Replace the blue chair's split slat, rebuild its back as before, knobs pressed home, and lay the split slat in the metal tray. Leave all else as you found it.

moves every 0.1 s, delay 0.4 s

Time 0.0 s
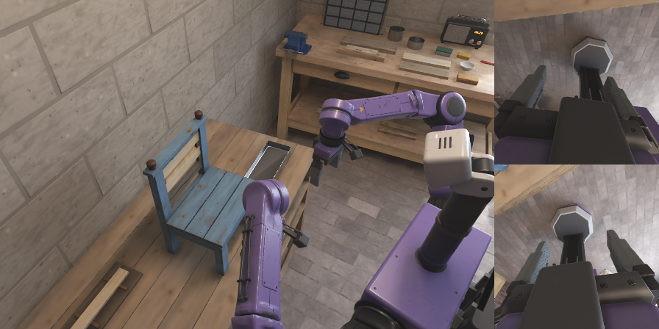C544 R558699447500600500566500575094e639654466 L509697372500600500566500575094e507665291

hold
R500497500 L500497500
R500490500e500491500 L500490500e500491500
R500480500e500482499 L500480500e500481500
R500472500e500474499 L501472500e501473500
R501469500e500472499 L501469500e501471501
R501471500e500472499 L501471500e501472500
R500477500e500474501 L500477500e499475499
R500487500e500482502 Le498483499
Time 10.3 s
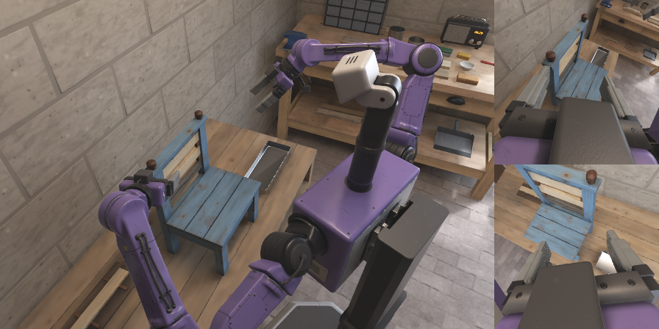C544 R505670500430570488484500599062e627633500 L444667415509541591599500490054e477701317

R439506467e439493486 L473529534
R440506466 L480521526
R440506467 L489512515
R440506467 L495505507
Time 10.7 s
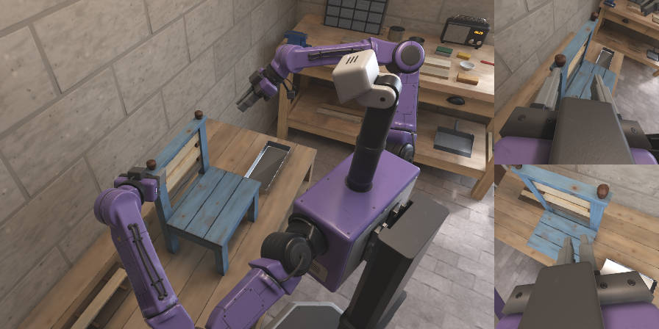C544 R491672493431571488483500599000e616633502 L436675425509541591600500490052e474698319

R439506467
R439505467 L500500500500499500500
R440505468
R444505470500499501500
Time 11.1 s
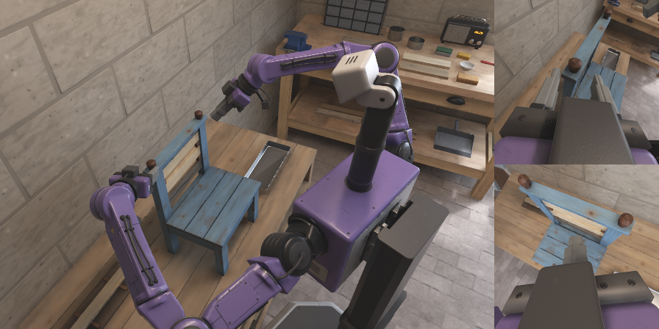C544 R471674482431571488483500599000e595631496 L429682434508541591600500491052e471693322

R454505475
R466503482
R480501490
hold
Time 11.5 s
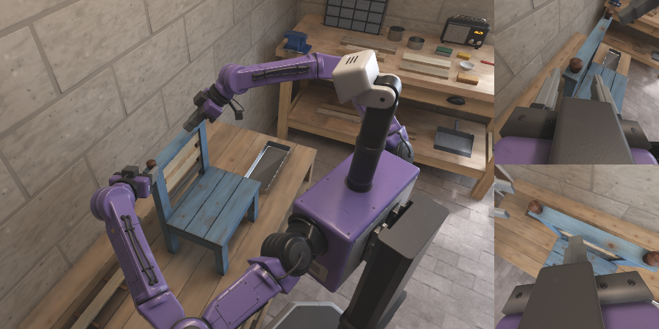C544 R449676470431571488483500598000e570637485 L429682434508541591600500492052e471693322

R498499499
hold
hold
hold
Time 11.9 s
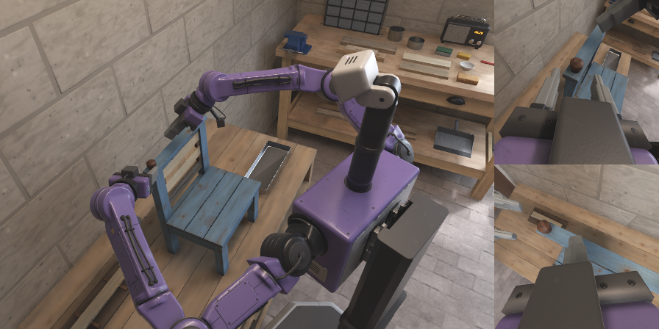C544 R440677465431571487482500598000e562642480 L429682434508541591600500492052e471693322

R498504500 L500501502503500500500
R496510500 L500502505507500500500
R493517500 L501504509512500499500
R491522500 L501505511516500498500
R491522500 L501506512518500498500
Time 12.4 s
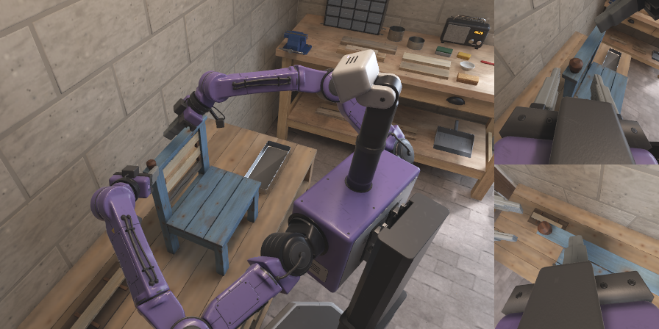C544 R440677465431571487482500598000e561642480 L429682434508541591600500492052e471693322

R494520499 L501507513519500498500
R497516500 L501506516518500499500
R499512500 L502506521516500499500
L502505526511500499500
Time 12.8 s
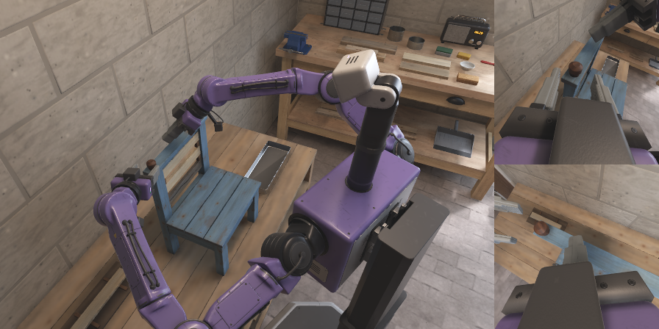C544 R437683465431571487482500598000e559645480 L429683437508528596600500492052e472697321

L503505530
L503504530
R501500500 L503504527
R501500500 L502502518
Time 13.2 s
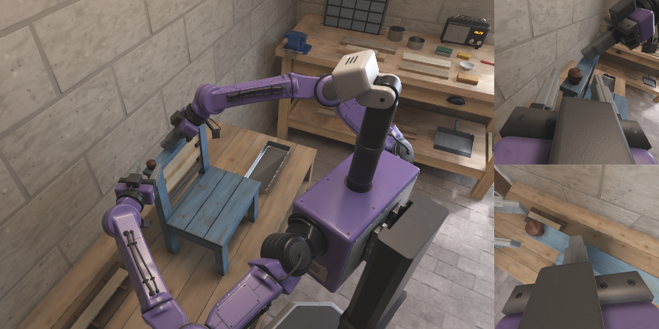C544 R436688465431571487482500598000e558646480 L429685441509510599600500491052e473698320

hold
hold
L500500500
hold
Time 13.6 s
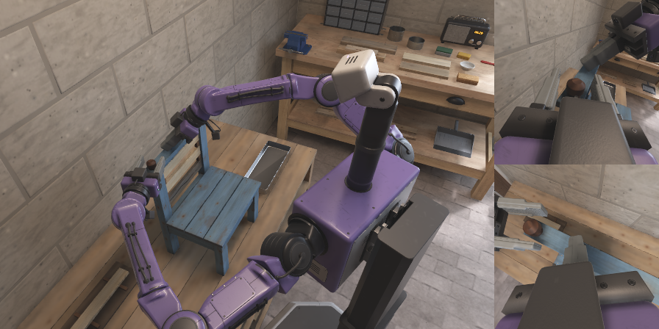C544 R436689465431571487482500598000e558646480 L430686451509505599600500491052e468693325

hold
L500500500500500500460
L500500500500500500460
L500500500500500500460
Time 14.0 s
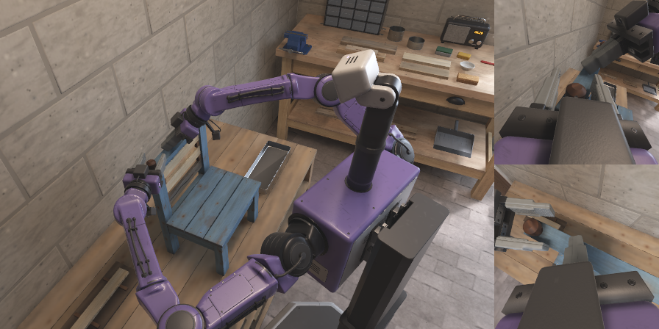C544 R436689465431571487482500598000e558646480 L430687453509505599600500491052e467691326

L500500500500500500490
R500501500 L500500500500500500490
R499503500 L500500500500500500490
R499506500 L500498500
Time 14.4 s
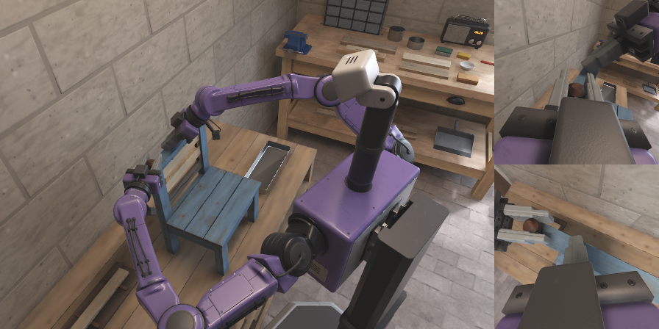C544 R436689465431571487482500598000e558646480 L430687453509505599600500491027e467691326

R498507500 L500496500
R498509501 L500494500
R497511501 L500492500
R497512501 L500495500
L500495501
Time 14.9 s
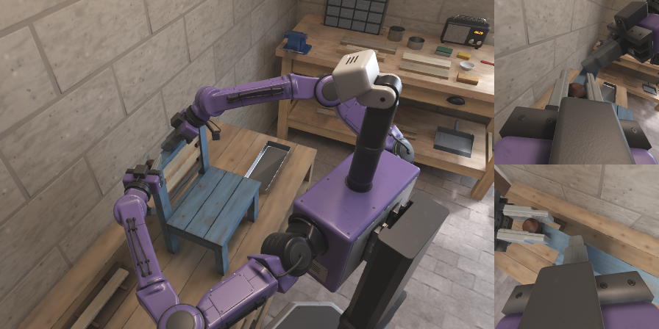C544 R436689465430570487482500598000e558646480 L430687453509505599600500491027e467691326

L499496501
R499512499501500498500 L499497501
L499499501
hold
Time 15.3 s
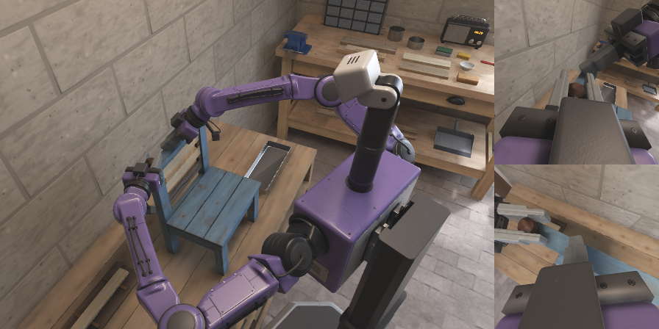C544 R435689465429570487482500598000e557647480 L431685453508505600600500491027e467691326

hold
hold
R500507500 L499505501
R501501500 L499509501
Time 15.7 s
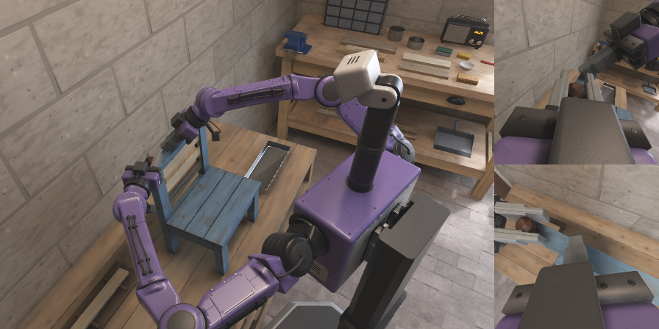C544 R436689465429569488483500599000e558646480 L431684453509505600600500491026e467691326

R501495499 L499510501
R501490499
R501489499
hold
hold
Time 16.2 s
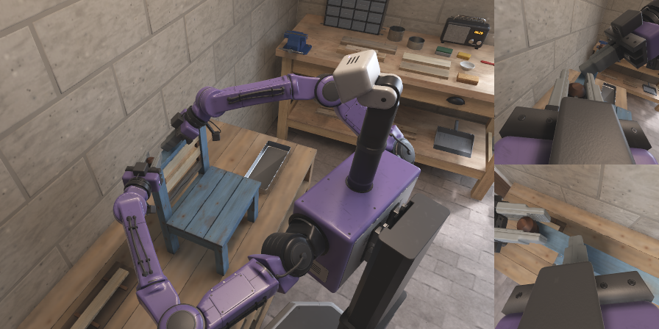C544 R436689465430570488483499598000e558646480 L431685453509505599600500491027e467691326

hold
hold
R505497507499499501540 L500500500500500500526
R510493515499498503540e513496520
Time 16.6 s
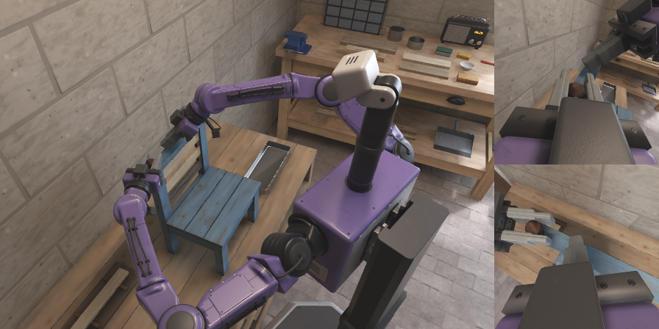C544 R436686464430571488482499598000e558646479 L431686453509505599600500491026e467691326

R519487528498496506537
R525484538498494508500
R531481546497493509500
R534479549497492510500 L501499500
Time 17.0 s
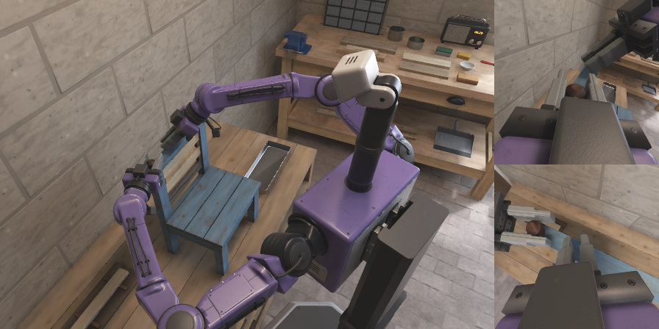C544 R437685466430570487482500598041e560645481 L430686453509505600600500491052e467691326

R535479551496492510500 L500499492
R536482551496492511500 L499498483
R536489552496492511500 L498497473
R536497552497491511500 L498495470499500501500
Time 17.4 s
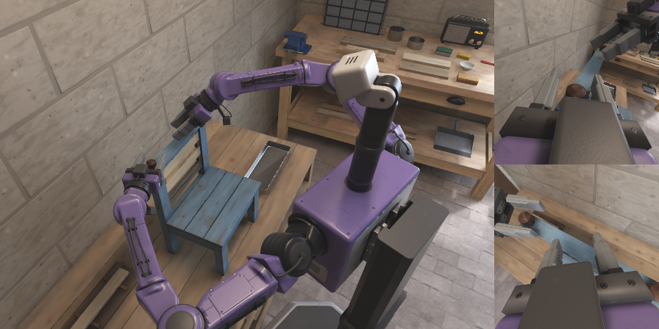C544 R445681478425564481476500597052e568643492 L430686453509505599600500491052e467691326

R535507550497492510500 L500492478496501502500
R532515547497492510500 L503490493492503502500
R526517538497494508500 L507485510487504503500
R519516528498495506500 L510481522483506504500
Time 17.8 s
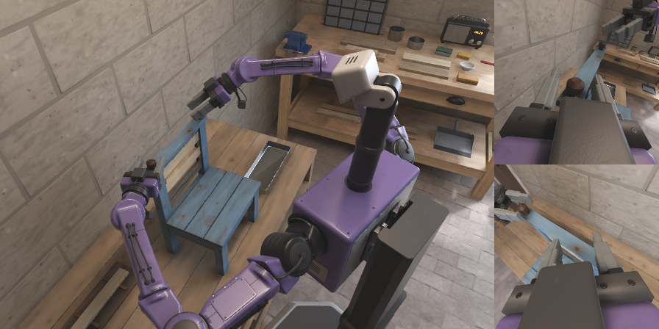C544 R458675497419551470466501594052e586650513 L430685446508505600600500492052e471696322

R510509516 L513477529481506505500
L514477531479507506500
R501500501 L515479531479507506500
L515483532479507506500
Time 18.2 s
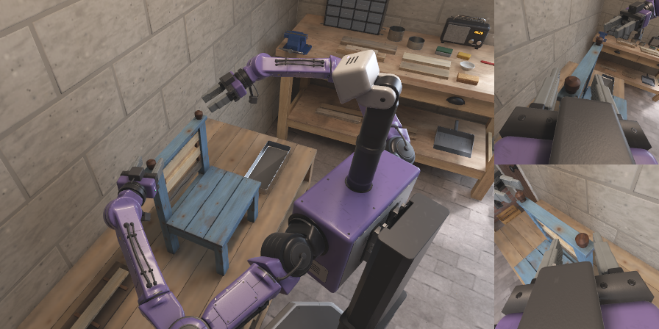C544 R466679509417543463459500591052e594660522 L431682445511515598599502488052e470695322

L516489535479507506500
L517495538478507506500
L517500539478507506500
L517504539479507506500
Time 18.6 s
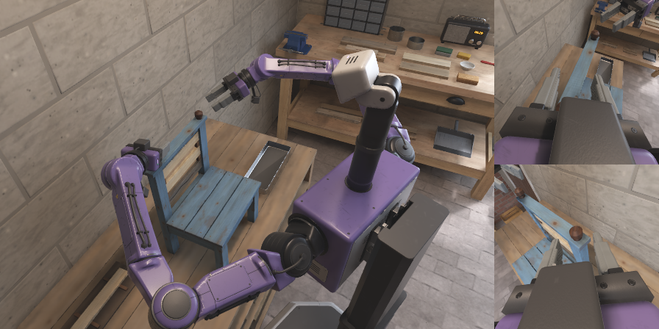C544 R468681512417541461457499591052e597664525 L436674457518541589598504478052e462676336

L517507539479507506500
L517509538479507506500
L517509537479506506500
L516510535481506506500
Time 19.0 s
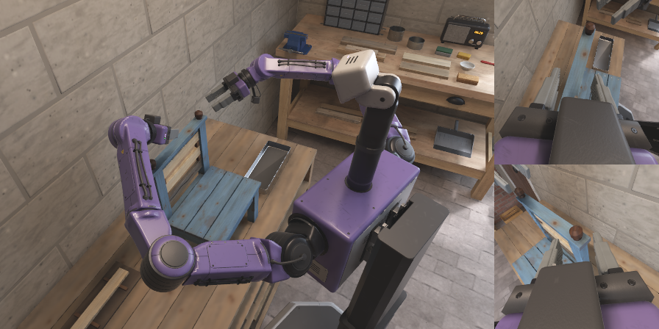C544 R468681512417541461458500591052e597664525 L441673468521561576595504470052e460663349

L513508529484505505500
L509506521488504504500
L505503512
hold
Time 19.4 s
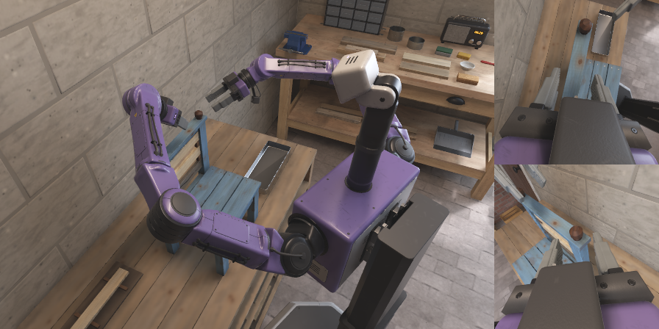C544 R468681512417541461458500591052e597664525 L447676482522581555592502461052e464650375

hold
hold
hold
hold
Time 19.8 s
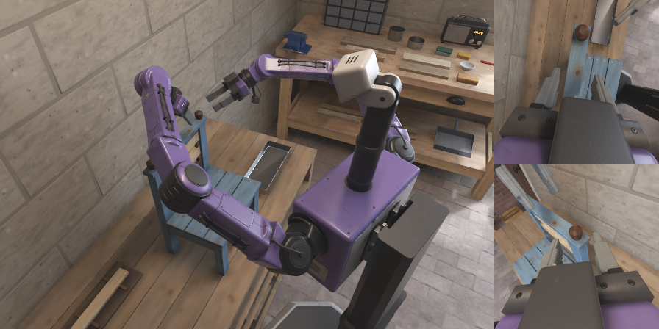C544 R468681512417541461458500591052e597664525 L449677488521587545591500458052e466648385

R498502499498500503500 L501505501500500500460e497504500
R496503497497500506500 L501511502500500500460e495506500
R493506496495500511500 L503520504500500500460
R491507495493500515500 L503524506500500500479
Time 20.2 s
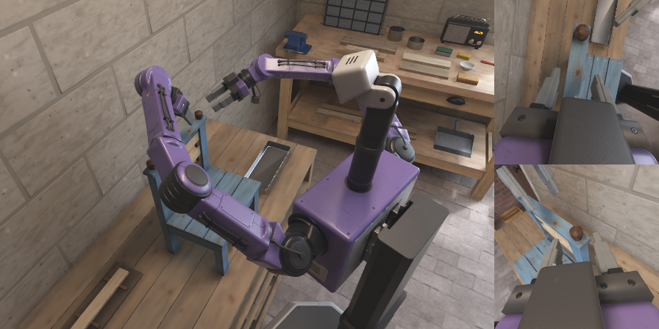C544 R468681512417541461458500591052e597664525 L449677487521587546591500458052e467648386

R490509496492500517500 L504525506
R490509495492500518500 L503521504
R487508494492500516500 L502517502
R483508491493500514500 L500513500
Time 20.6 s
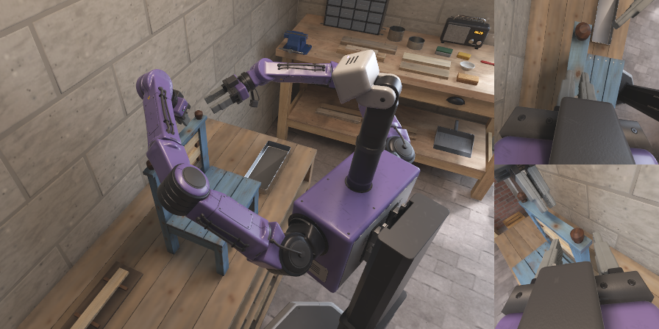C544 R467682511415533460457500590052e597667526 L450681488521587546591500458000e465649385

R477506488495500510500
R473506487
R472504488
R475503488
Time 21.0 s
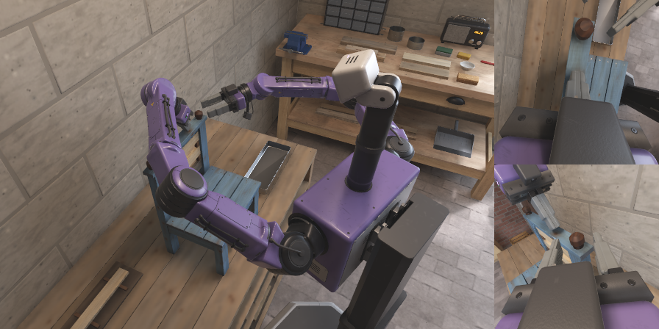C544 R463685509410513458457500590052e596681529 L451688490521587546591500458000e464651385

R483502492
hold
hold
L500502500
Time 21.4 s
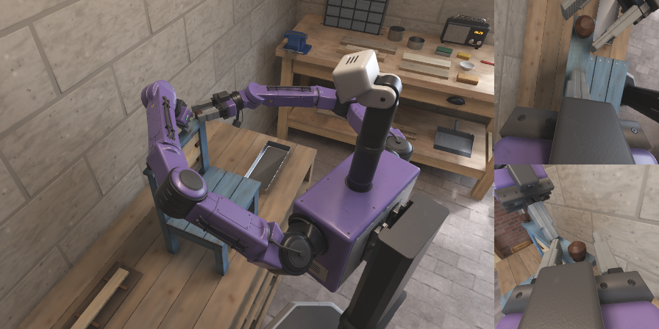C544 R455687505410505457457500590052e589689528 L451689490521586546591501458000e464651385

hold
hold
R500500500500500500460
R500500500500500500460
R500500500500500500460
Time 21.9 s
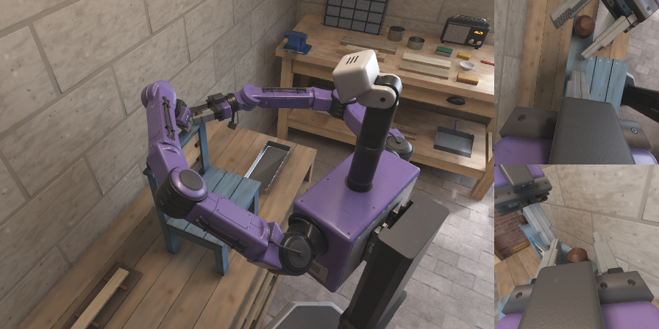C544 R451687504410505457457500590052e585689526 L451689490521586546591501458000e464651385

hold
L500503500
L500505500
R499498500 L500508501
R499496500 L500510501
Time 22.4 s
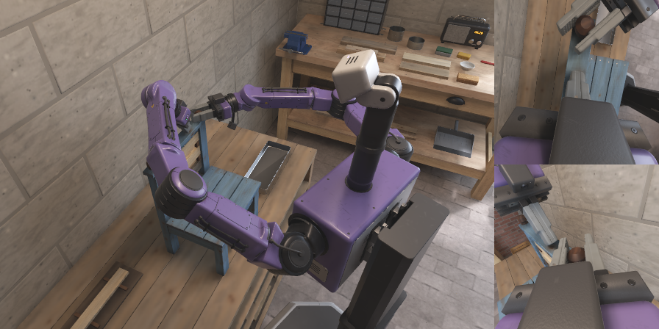C544 R451687504410505457457500590027e585689527 L451689490521586546591501458000e464651385

R499494500 L500512501
R499492500 L500515502
R499495500 L500516502
R499496500
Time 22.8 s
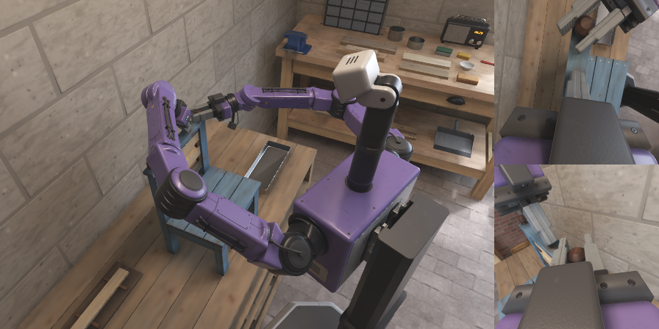C544 R451687504410505457457500590026e585689527 L451689490521586546591501458000e464651385

R499497501
hold
hold
hold
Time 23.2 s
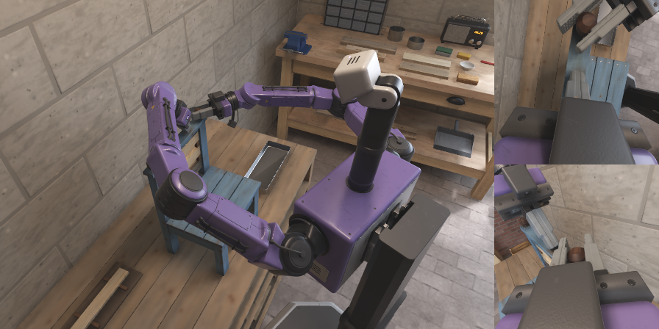C544 R452684503410505457457499590026e585688526 L451689490520586547591502458000e464651384

R498505501 L500510501
R498509501 L500504501
R498510501 L500498501
L500493500
L500492500
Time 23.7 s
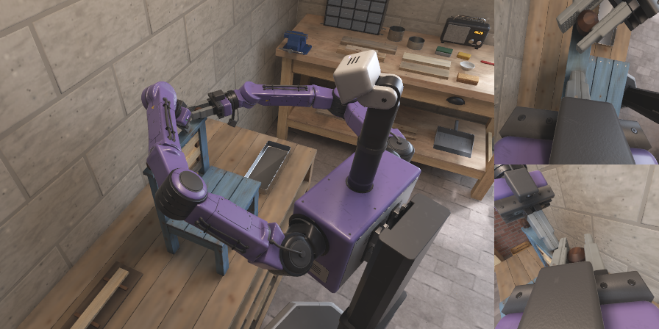C544 R452684503410505457457499590026e585688526 L451689490520586547591502458000e464651384

hold
hold
hold
hold
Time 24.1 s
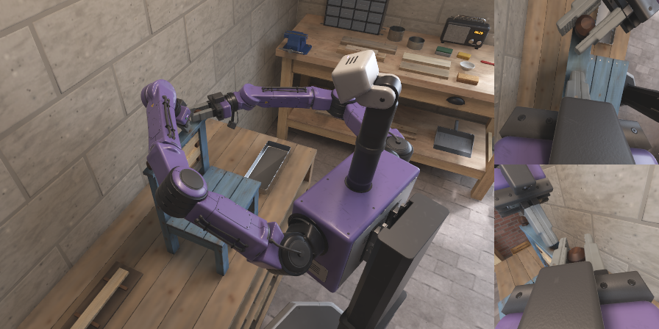C544 R451686504410505457457500590026e585689526 L451688490521587546591500458000e464651385

R500500500500500500526 L498499497497500501540
L497497494493500503540
L494497489487500506540
L493497485483500508526
L491499482480500510500
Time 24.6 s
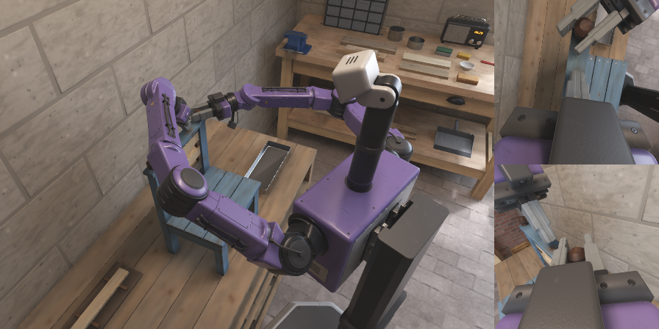C544 R451686504410505457457500590030e585689526 L451687490521587545591500458000e465650385

R502500501 L491501480478500510500
R506500502 L490502479477500511500
R511499505 L490502479477500511500
R520498509 L489502479477500511500
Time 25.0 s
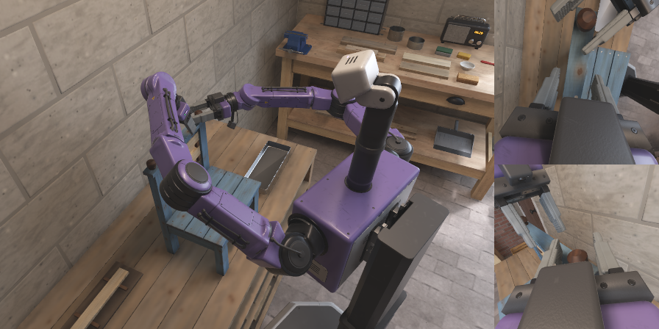C544 R451686504410505457457500590052e585689526 L449686486515593533591500458056e468647391

R526497512 L490502479477500511500
R526497512 L491501480478500510500e512502523
R522498510 L492502482480500510500
R513498506 L493508486485500507500
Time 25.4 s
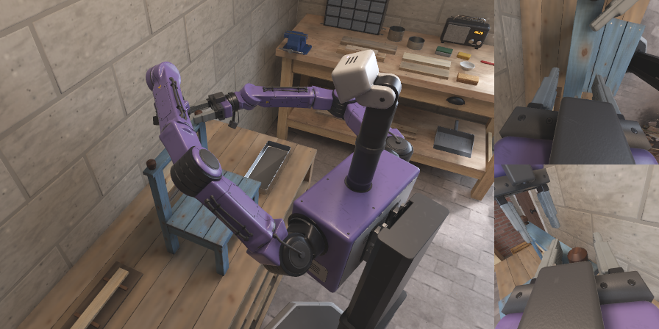C544 R453686505410505458457500590052e588689528 L445687479504600508591500458056e474645398

L494516490489500505500
L497522494
L499523497
L500517499
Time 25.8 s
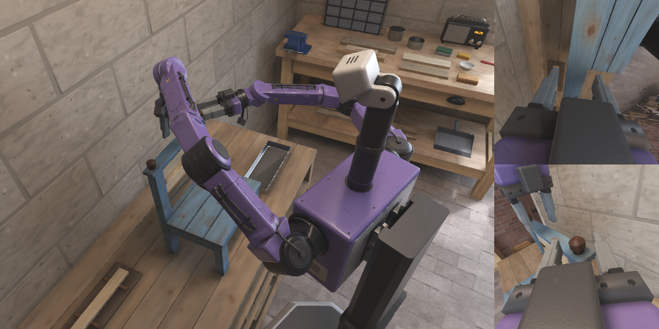C544 R461685508410505458458500591052e594688529 L443687473494599486591500458056e477645404

hold
hold
hold
hold
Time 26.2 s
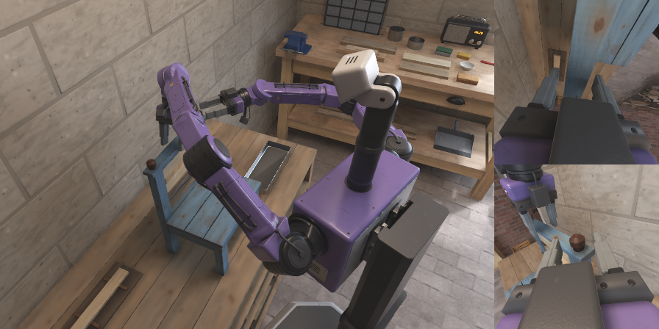C544 R462685509410505457457500590052e596688530 L441693471489597476591500458056e477646406

R503502500497500498514 L500500500500500500460
R506504501494499496500 L500500500500500500460
R512506502490498493500 L500500500500500500461
R516508503487497491500
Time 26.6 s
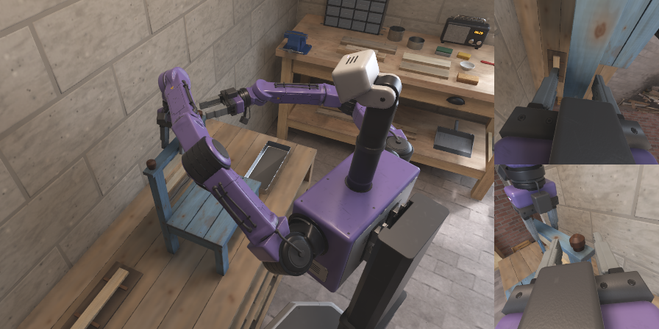C544 R462685509410505457457500590052e595688530 L441696471489597476591500458056e476646405

R520509503484496488500
R522510503482495487500e516499502 L500499500
R523510503481495486500e515501502 L500493500
R523511503481495486500e514502502 L500485500
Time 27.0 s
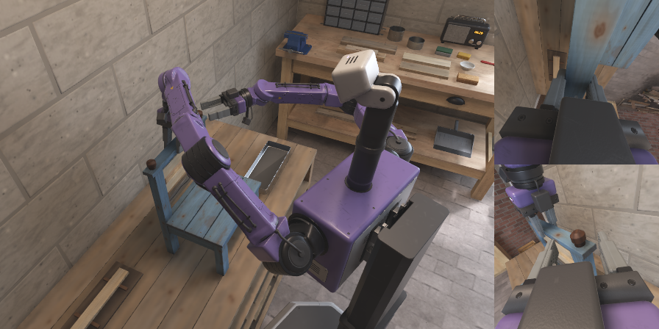C544 R464686509410507456457509590066e597688530 L441696471489597476591500458035e476646405

R523509503481495486500e514499501 L500476500e506496503
R524509503481495486500 L501471500e508496504
R524508503481495486500 L503474499
R524507503481495486500 L507480497
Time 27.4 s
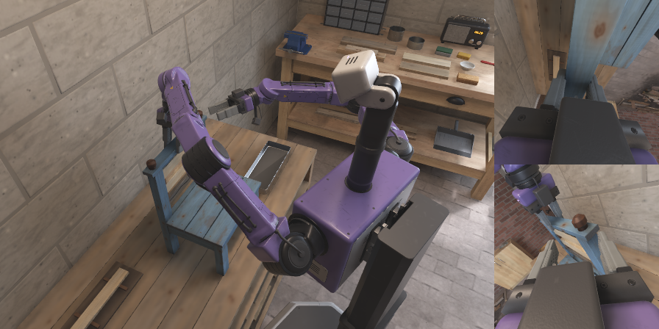C544 R472690510414510450455533583066e602687531 L441695471490597476591499458035e476647405

R524507503481495487500 L518488491
R524506503481495487500 L531495485
R524506502481495487500 L543505479
R524504502481495486500 L550517475e501480462
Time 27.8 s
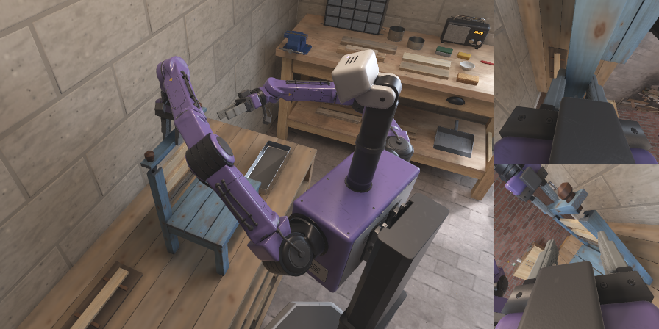C544 R480693512419512442459560569066e608687531 L442686471489597476591500458035e479645406

R524504502481496486500 L549532476e496487465
R524504504481496486500 L544544479e493495472
R523505504481495486500 L538553482e491500481
R523504505481495486500 L535557484e490504487
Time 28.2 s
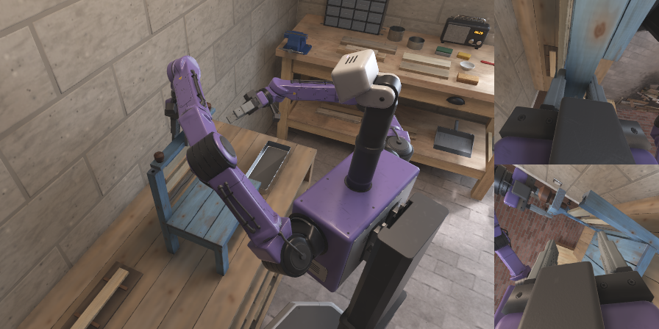C544 R487695513424511436466577554066e611687531 L452686466489597476591500458035e481639400

R523503505481495486500 L534557484e490506492
R523502504481495487500 L533557484e490508497
R523502504482495487500 L533557484e491509501
R522502504483495488500 L532558485e492509506
